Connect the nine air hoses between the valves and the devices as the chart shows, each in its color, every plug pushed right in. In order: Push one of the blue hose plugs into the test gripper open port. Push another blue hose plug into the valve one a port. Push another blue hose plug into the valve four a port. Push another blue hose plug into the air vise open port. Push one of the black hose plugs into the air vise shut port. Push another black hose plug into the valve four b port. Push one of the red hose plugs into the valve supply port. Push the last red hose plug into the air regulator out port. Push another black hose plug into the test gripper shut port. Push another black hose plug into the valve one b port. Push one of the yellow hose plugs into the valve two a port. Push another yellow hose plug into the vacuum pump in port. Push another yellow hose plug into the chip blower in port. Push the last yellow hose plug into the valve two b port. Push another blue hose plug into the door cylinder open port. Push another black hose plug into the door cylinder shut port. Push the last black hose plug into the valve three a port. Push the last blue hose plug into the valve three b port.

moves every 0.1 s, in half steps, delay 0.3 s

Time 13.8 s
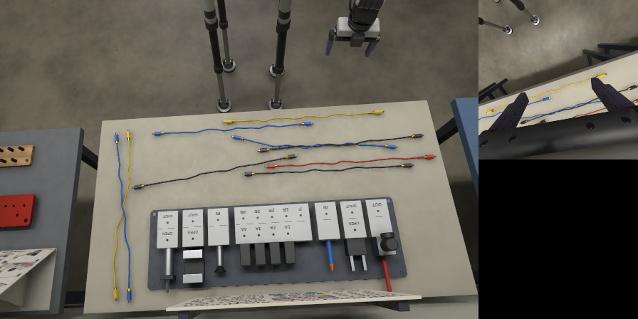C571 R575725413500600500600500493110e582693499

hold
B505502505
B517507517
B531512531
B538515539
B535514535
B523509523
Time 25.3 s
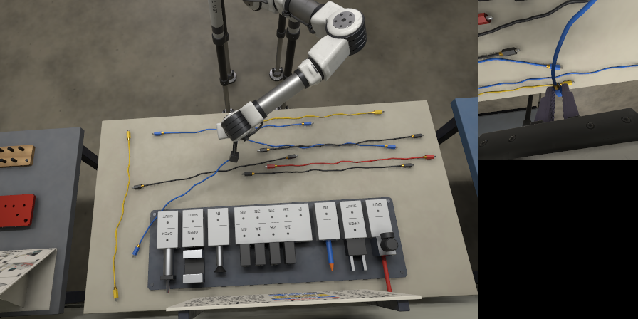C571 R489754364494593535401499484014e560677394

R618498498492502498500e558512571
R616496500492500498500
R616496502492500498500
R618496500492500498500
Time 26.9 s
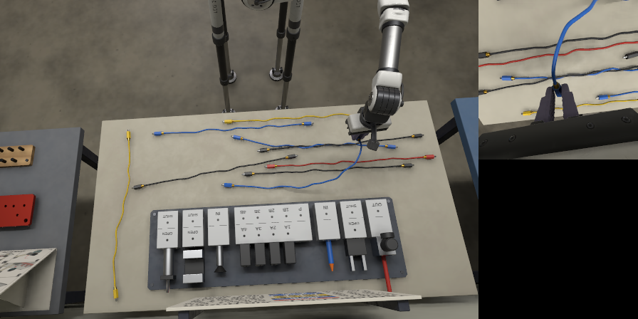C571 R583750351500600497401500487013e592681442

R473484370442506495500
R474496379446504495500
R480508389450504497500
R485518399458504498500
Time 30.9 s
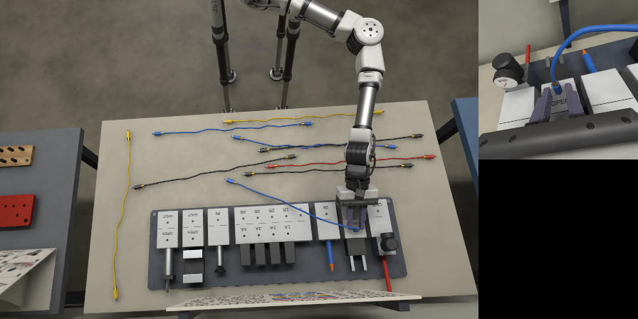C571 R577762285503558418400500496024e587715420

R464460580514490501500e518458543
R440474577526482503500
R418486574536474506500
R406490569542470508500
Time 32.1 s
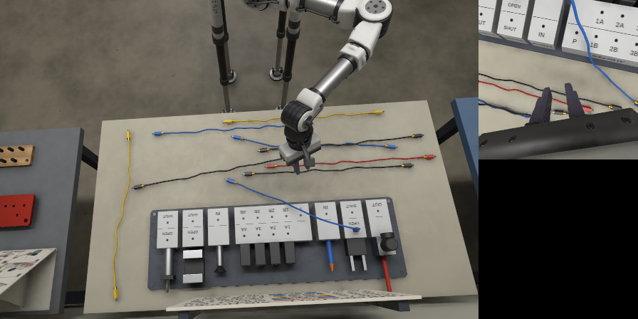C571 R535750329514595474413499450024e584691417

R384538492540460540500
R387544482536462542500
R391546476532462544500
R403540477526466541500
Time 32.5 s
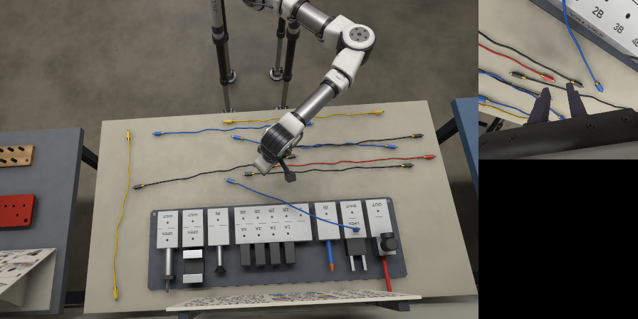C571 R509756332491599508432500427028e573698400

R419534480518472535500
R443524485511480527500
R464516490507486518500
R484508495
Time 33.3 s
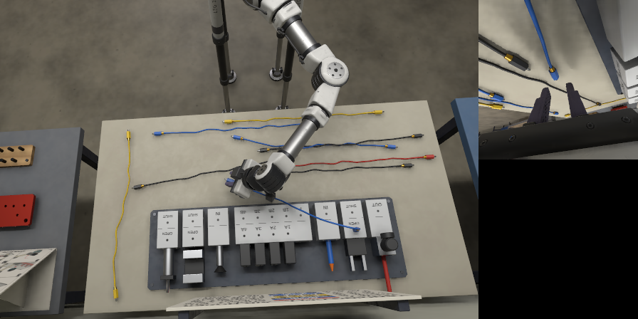C571 R480768326448582523461501408028e559720390

R502526504
R502534504500498500500
R502534502
R502530502
R502524500
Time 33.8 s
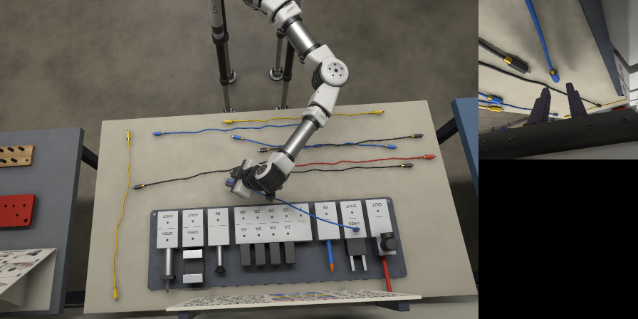C571 R481770326447582523461501408028e559722390

R500514500
R500504500
R500500500500500500472
hold
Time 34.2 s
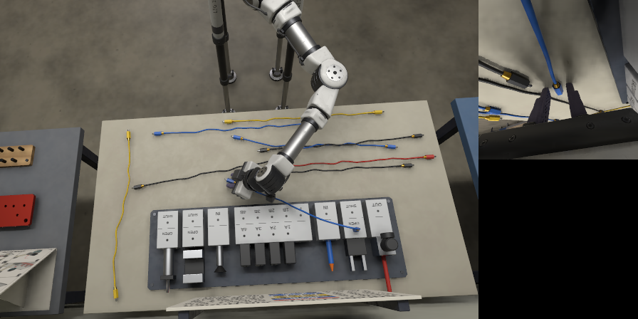C571 R481777327447582522462501408028e559725391

hold
hold
hold
hold
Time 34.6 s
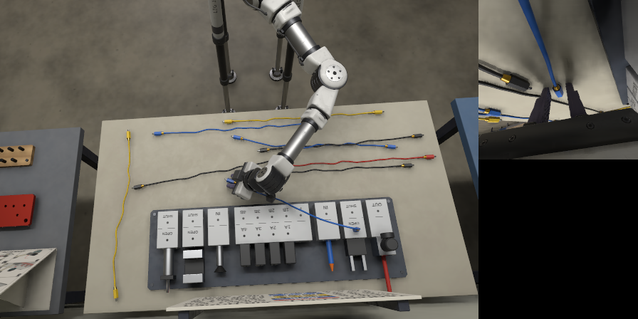C571 R481777327447582522462501408020e559725391

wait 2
R500486500498502498500
R500468500496504494500
R500440496495508488500
R504420492493514484500
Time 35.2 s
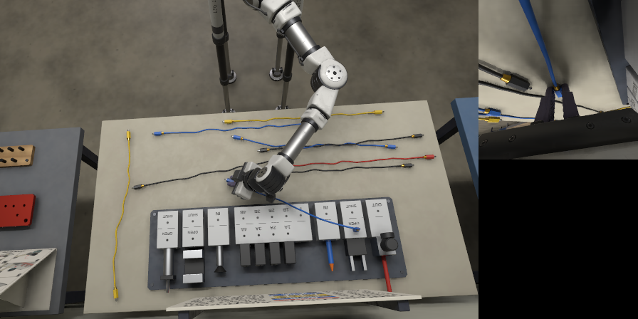C571 R481777327447582522462501408014e559725391

R523416483485524471500
R543426472478534461500
R558442465470538456500
R564460463466538456500e490434495
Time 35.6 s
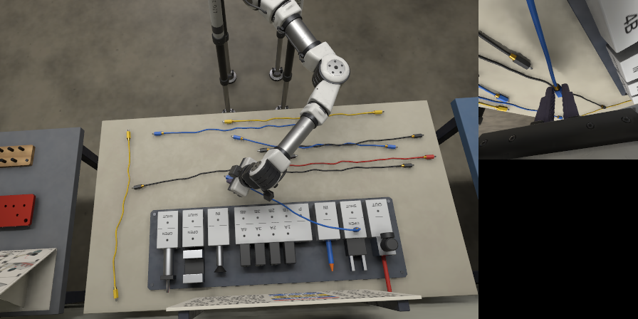C571 R482763325458588522454500411014e558715388

R568470461464540458500e504450506
R568474463462540460500e517454517
R568474465458538464500e531452528
R568476467456538468500e544464538
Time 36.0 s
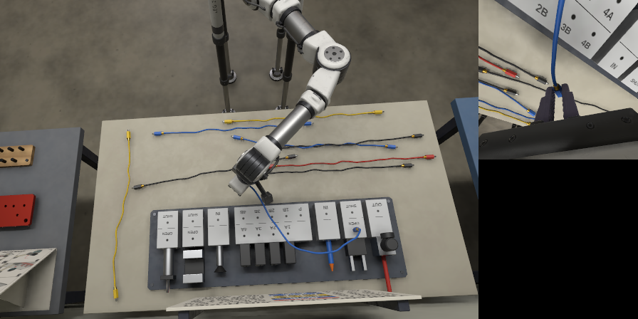C571 R494752318492599507431499428014e555698385

R568478465453540472500e556472549
R568484463451540475500
R564492459451538479500
R557502453451536483500
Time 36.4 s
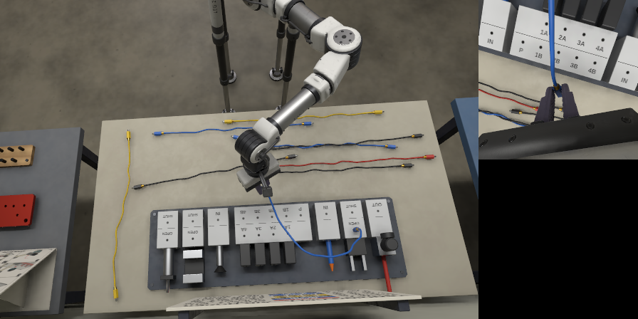C571 R509747310515595474413500451014e561689391

R543516442454534490500
R530530431460530494500
R518540429468524494500
R508544432474518497500
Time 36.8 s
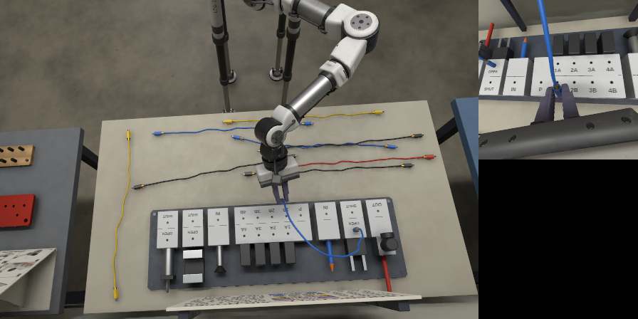C571 R522746301515577437403500477014e573688402

R503536446482512499500
R502524464488508499500
R501512482
hold
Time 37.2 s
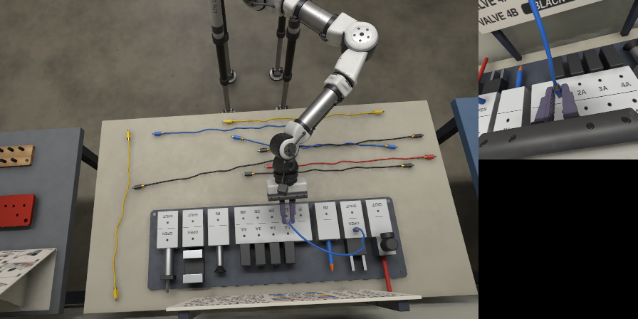C571 R525754286505561421400501494014e576700404

hold
hold
hold
hold
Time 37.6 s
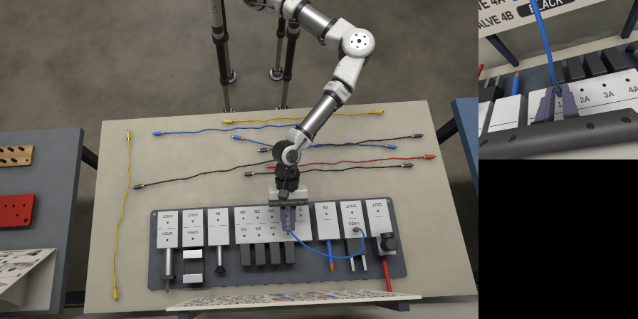C571 R525756283504558418400501496014e575705403

hold
hold
R500506494
R503512488
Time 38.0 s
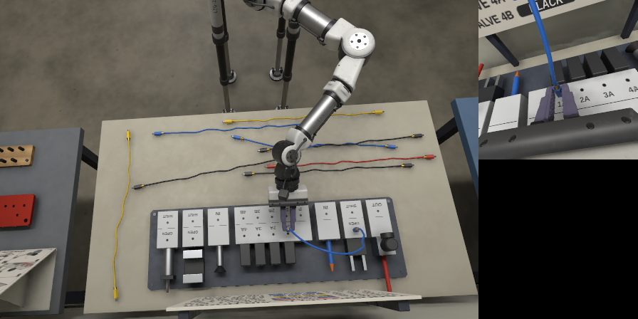C571 R525756283504558418400501496014e575705403

R503514488e496504492
R500514492e494504494
R498514498e496508496
R500516500e498512498
R500520500e498514498
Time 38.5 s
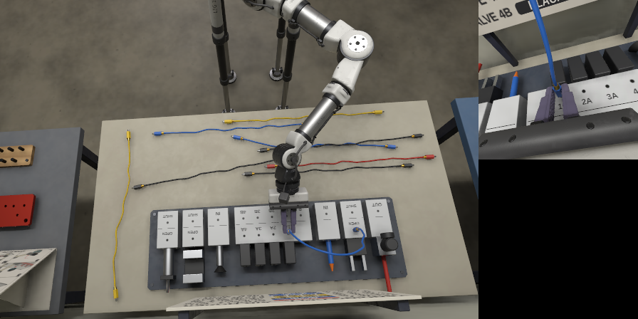C571 R526758281504558418400501496014e574706402

R500524500500500502500e500516502
R500528500e500514502
R500532500
hold
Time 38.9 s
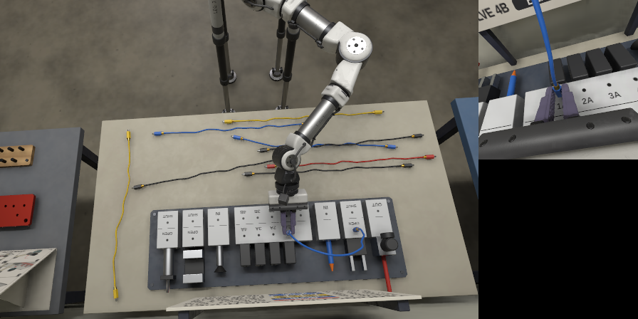C571 R526761281504557418400501496014e574708401

hold
hold
R500514500506500500515
R500506500506500500510
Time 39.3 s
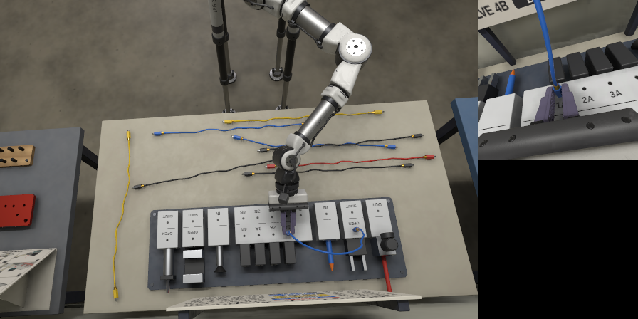C571 R526762281503555417400500496014e574710402

R500504500
hold
hold
hold
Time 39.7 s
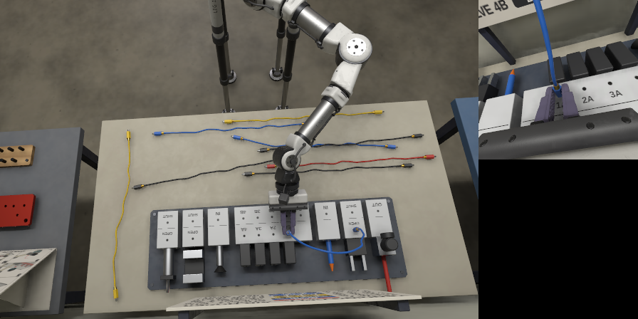C571 R526762281503556417400500496014e574709402

R500498500
hold
hold
hold
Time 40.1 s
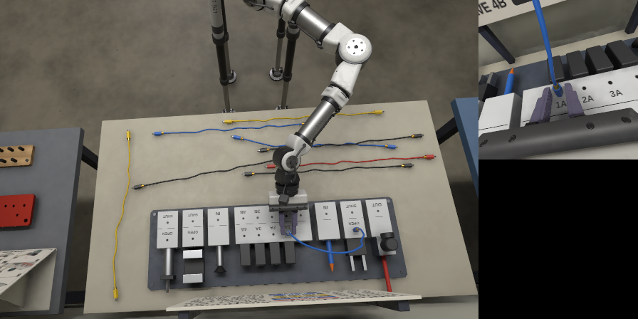C571 R526762281503557418400500496024e574709401

R499492514
R498480530
R497462552
R498452570502502500500
R504454584510510501500
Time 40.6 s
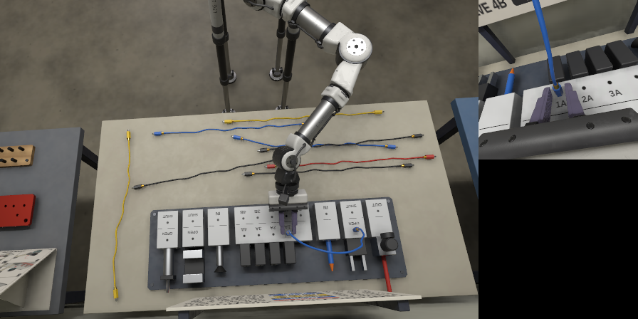C571 R526762282503557418400500496024e575708402

R509462591520520499500e535404564
R517476593534532496500e527400563
R525488591542540494500e525438563
R527494590546544492500e523474555
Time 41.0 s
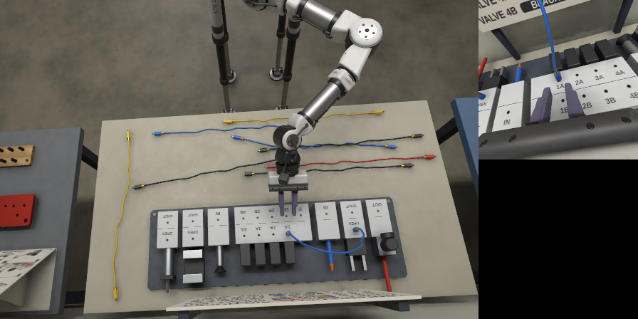C571 R526753296501560420400500499024e582702412

R527498590549548489500e512484535
R527500590549550483500
R525504589547552478504
R528510588543550474500
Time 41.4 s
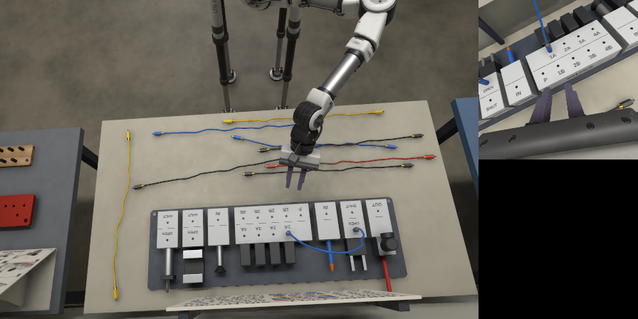C571 R531749316486580441403501525024e588688425

R528516586541550472500
R528520586540550468500
R528524586536548464500
R526530585532548460500
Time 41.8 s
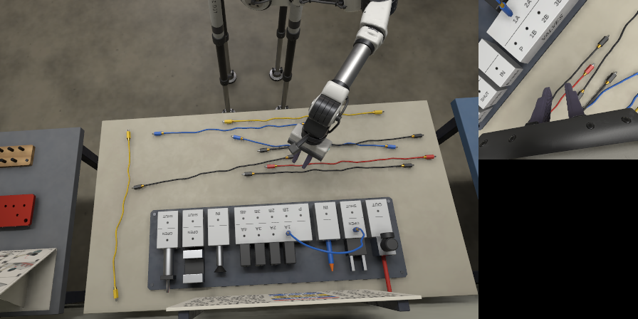C571 R537750335485596477419501559024e588682428

R526534583528550455500e491494484
R526538583524550453500e493502484
R524542583520548453500e495504486
R520538577514544457500e497510488
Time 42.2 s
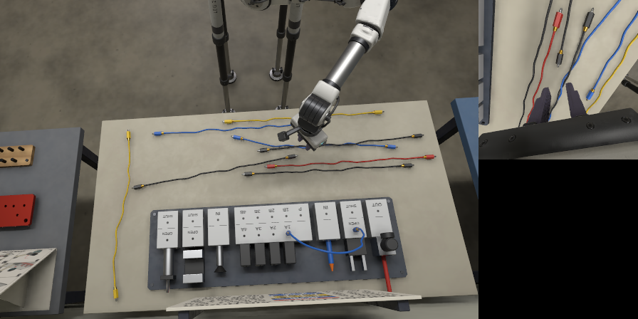C571 R542755353507600504446501584028e585676425

R517532567510540460500e495508486
R511524551506530470500
R506516532503518480500
R503508516503508490500
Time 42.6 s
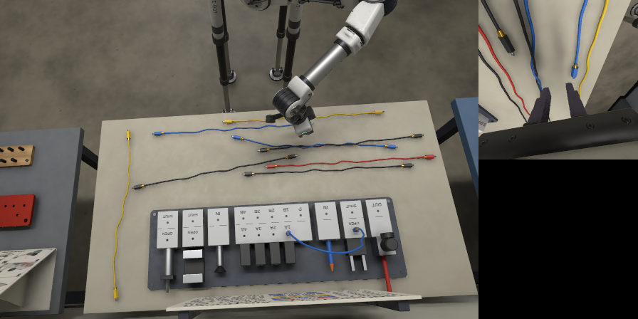C571 R548764370542590509479501598028e584677423

hold
hold
R500516502
R500530506500502500500
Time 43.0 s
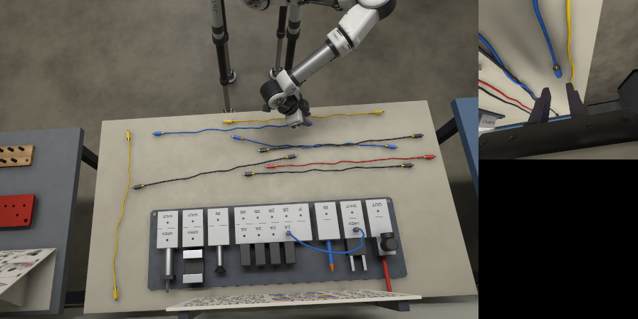C571 R550767378557582503495500600028e583677420

R500536506
R500534504
R500532502
R500526500
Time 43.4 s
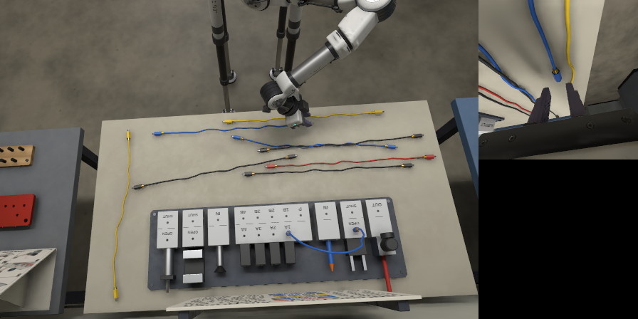C571 R550770379557582503495500600028e583679420

R500514500
hold
R500504500500500502472
hold
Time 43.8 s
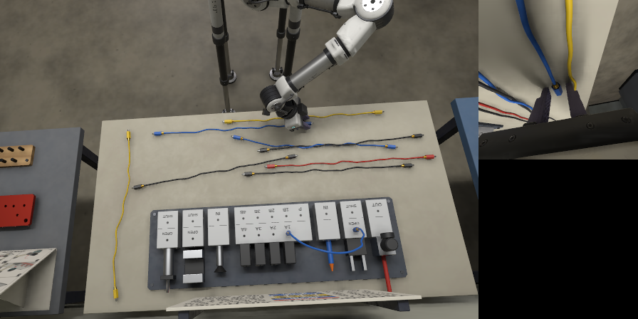C571 R550777379558582503495500600028e583683417

hold
R500504500500500500500
hold
hold
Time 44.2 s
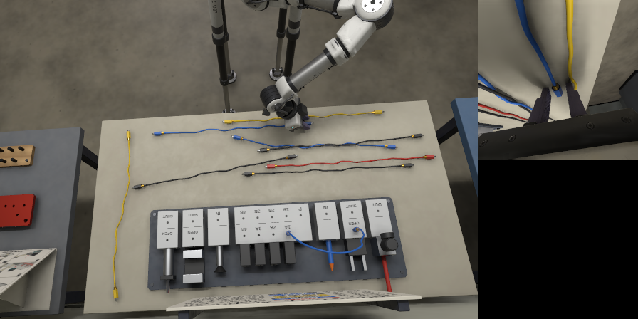C571 R550777379557582503495500600028e583683417

hold
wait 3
R500490498500498504500
R500474498500494506500
R500444498499490510500
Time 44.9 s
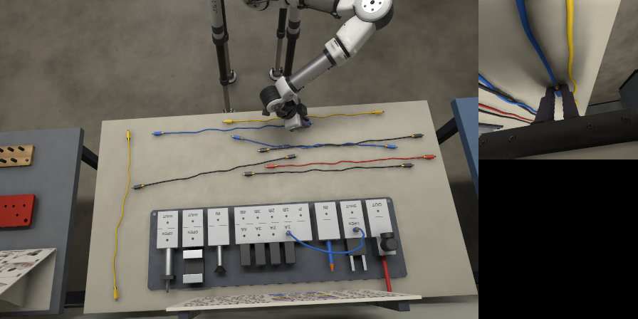C571 R550777379558582503495500600014e583683417

R496422492499484516500
R482418469497474524500e510476535
R465428444492466532500e507498514
R448448425490462538500
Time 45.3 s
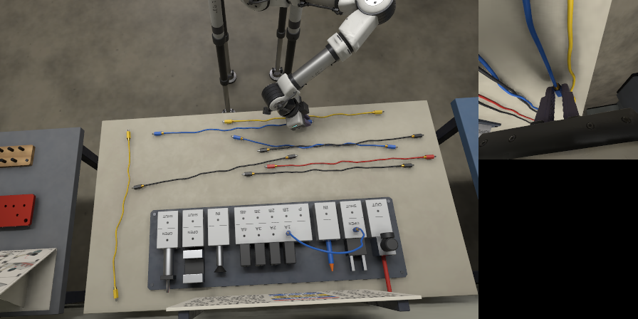C571 R549771379554584505492500600014e584679421

R436464413486460539500
R431476404482458539500
R429480402480458537500
R429482402476458537500
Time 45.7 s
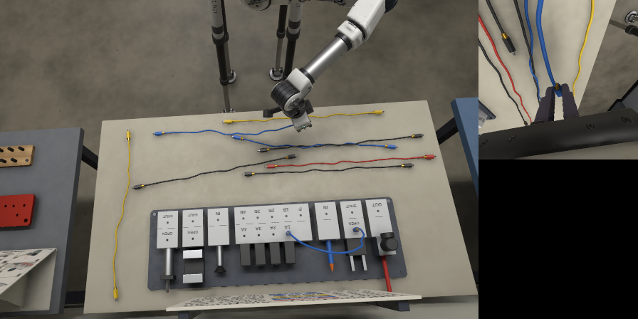C571 R542756369532594510469500595014e585677425

R427482402472458535500
R427482402468456532500
R425482400464454532500
R425482400460454528500
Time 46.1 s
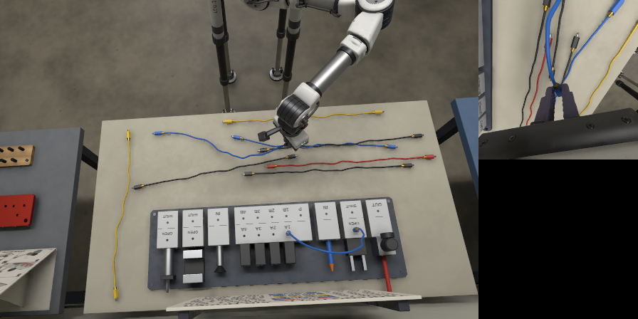C571 R527751348502600502441499581014e583684417

R425482402459454526500
R425486404457456522500
R427492404455456518500
R437500409457458514500
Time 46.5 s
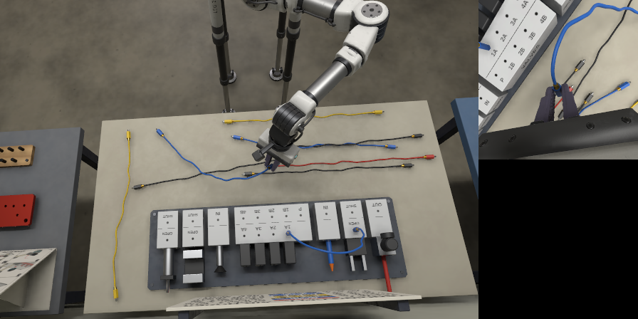C571 R511747327483595475417500556014e580689410

R450510413461462510500e457536448
R468522416464468506500e458550452
R482534421468472504500e460554458
R492542427472476503500
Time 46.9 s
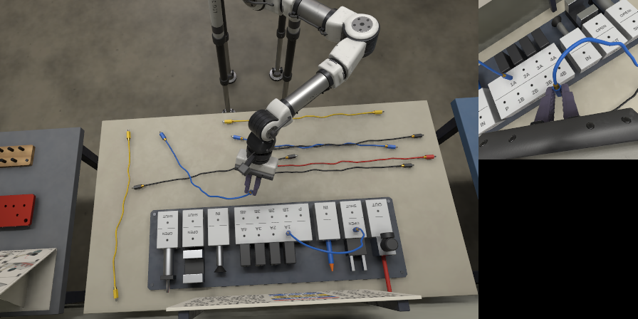C571 R496745306485581443404500526014e572692401

R499542434476478501500
R503534450482484499500
R500522468488490497500
R499512486492494498500
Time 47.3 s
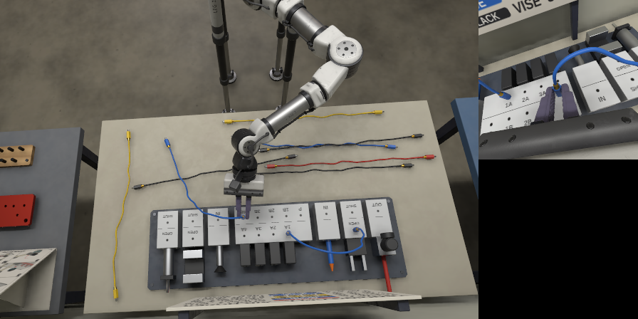C571 R492751289496565424400500505014e563702391

R500504496
R502500500500500500500
hold
hold
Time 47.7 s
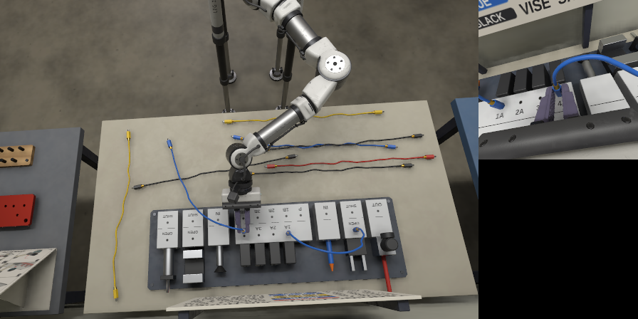C571 R492757281503558418400500496014e558710388

R500506494
R501512488
R499514488
R498512492
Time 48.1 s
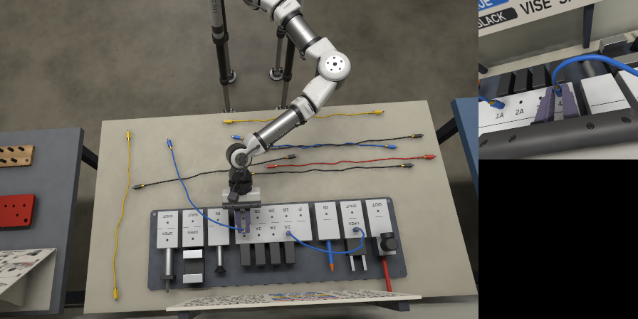C571 R492757281503558418400500496014e558710388

R500514496
R500518500
R500520500
R500522500e496506498
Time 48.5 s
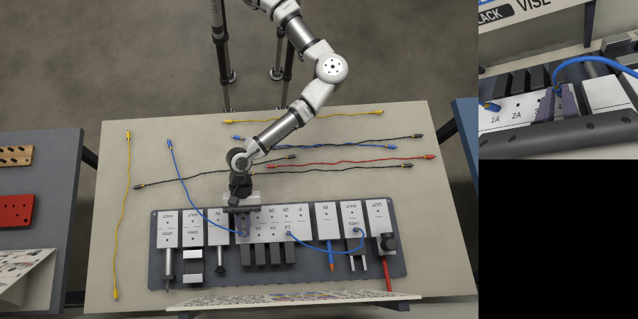C571 R492759279504558418400500496014e557711387

R500526500e496508498
R500530500e496508498
R500528500
hold
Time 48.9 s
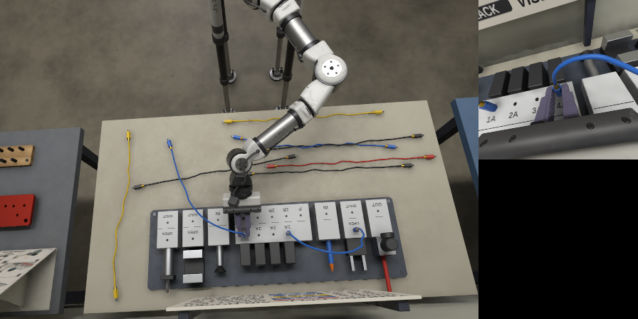C571 R492761279504557418400500496014e557713387

hold
R500514500504500500515
R500506500504500500510
hold
R500504500
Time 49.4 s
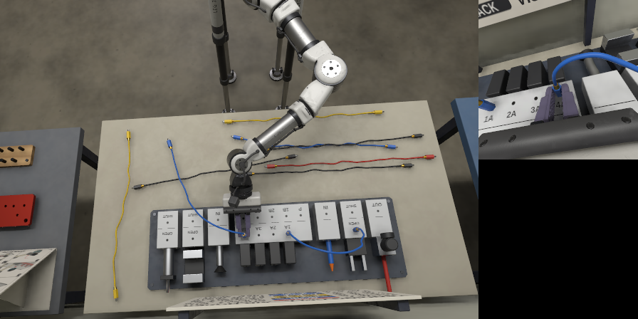C571 R492762279504556417400500496014e557713387

hold
hold
hold
hold
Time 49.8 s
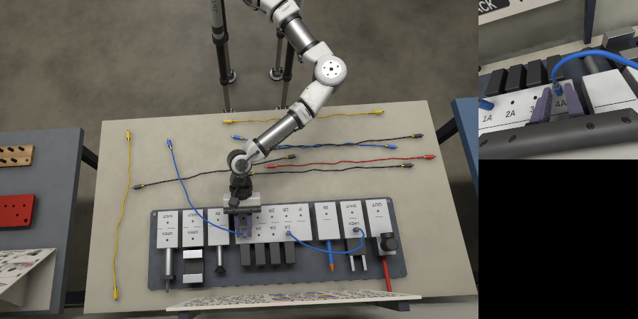C571 R492763279503557418400500496024e557713387

R499492512
R499480528
R498466548
R495456564502500500500
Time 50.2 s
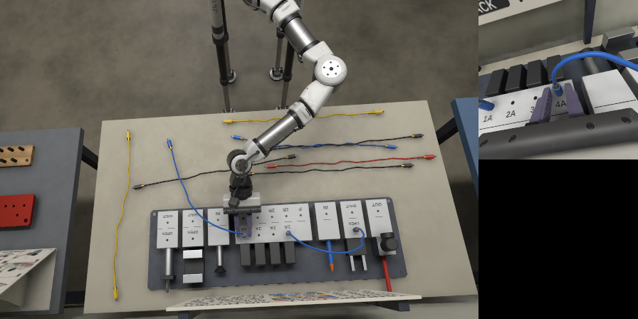C571 R492763279503557418400500496024e556713387

R486456575508498500500e523462515
R474460583516496501500e510454505
R453472588530494502500
R437484589544490504500
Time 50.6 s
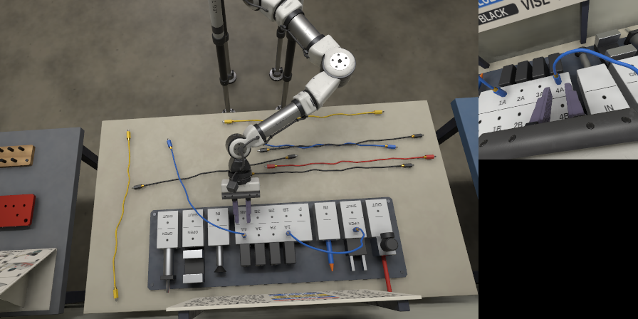C571 R491755291503558419400500496024e562710390

R423494590552488505500
R417498590556488507500
R413502590558488509500
R411506592560488509504
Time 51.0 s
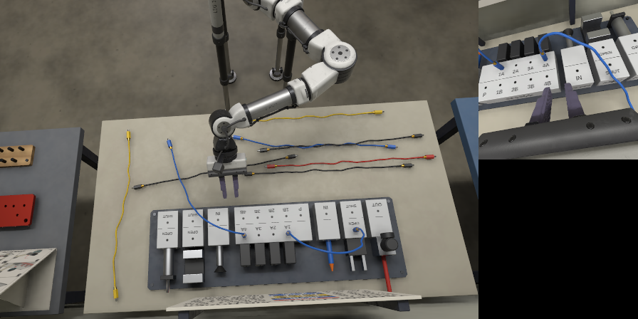C571 R481750310506576435400500490024e560701389

R409516589562488511500
R409524587561488513500
R409532585561488515500
R408536581561488515500
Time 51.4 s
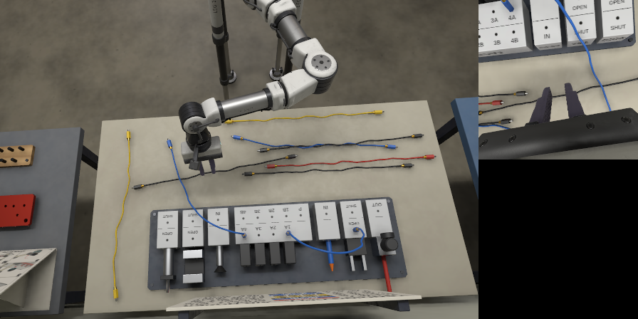C571 R463750329505596472402500482026e546700380

R410544575561488517500
R414548572557488517500
R425546562549488517500
R437538551541492514500
